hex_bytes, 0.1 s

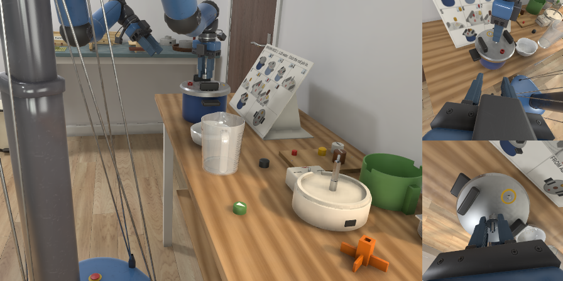R -5 315 1440, 0 100 0, 87 0 -49, 25. L -202 251 1521, 69 67 -28, -38 1 -93, 42. Base. Camera 488, 2 37 93, 100 -5 0

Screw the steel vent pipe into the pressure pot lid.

800800800800800800FFF8008008008008008008D6800800800
